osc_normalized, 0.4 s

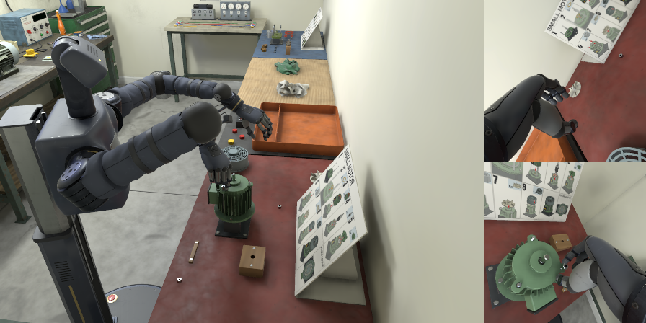R 426 -76 185, 0 -1 -100, 40 -92 1, 10, tips 15 31 125, 15 68 127, 6 43 74, -10 41 66, -21 40 59. L 622 223 173, 36 0 -93, -66 71 -25, 46, tips 15 -16 124, 21 -77 126, 4 -78 125, -13 -78 122, -28 -80 109. Base. Camera 299 -1021 873, 17 83 -54, 98 -21 -1

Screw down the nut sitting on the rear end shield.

[0.015, -0.138, 0.004, 0.000, 0.000, 0.000, 0.86, 0.000, 0.000, 0.000, 0.001, -0.012, -0.004, 0.000, 0.000, 0.000, 0.000, 0.000, 0.000, -0.003, -0.007, 0.004, 0.000, 0.000, 0.000, 0.000, 0.000, 0.000, 0.04, 0.000, 0.000, 0.000, 0.000, 0.000, 0.000, 0.000, 0.000, 0.000, 0.000, 0.000, 0.000, 0.000, 0.000, 0.000, 0.000, 0.000, 0.000]
